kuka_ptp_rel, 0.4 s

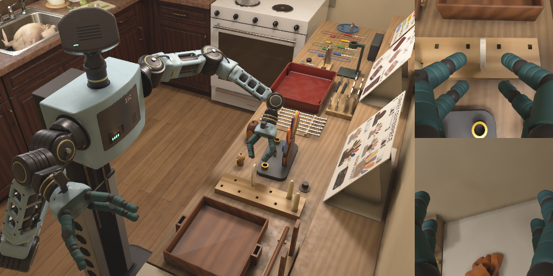R joints 11 52 46 137 -128 89 -64, 436 -450 550, 95 -19 -24, -23 -97 -12, 112, tips 19 -66 131, 19 66 131, -19 66 131, -19 -66 131. L joints 67 70 -91 73 137 -70 -14, 466 340 147, 2 -71 -71, -100 -2 0, 36, tips 19 26 131, 19 -26 131, -19 -26 131, -19 26 131. Torso joints 832. Base. Camera 832 -795 1168, -36 70 -62, 89 45 -1

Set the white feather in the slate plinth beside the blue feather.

L: PTP_REL {A1 -1.23, A2 -1.27, A3 -0.19, A4 0.45, A5 -0.07, A6 2.21, A7 0.15}
L: GRIP(24.6)
L: SET_thumb({thumb_x 0.0, thumb_y -5.1, thumb_z 0.0})
L: SET_index({index_x 0.0, index_y 6.1, index_z 0.0})
L: SET_middle({middle_x 0.0, middle_y 5.1, middle_z 0.0})
L: SET_ring({ring_x 0.0, ring_y -6.1, ring_z 0.0})
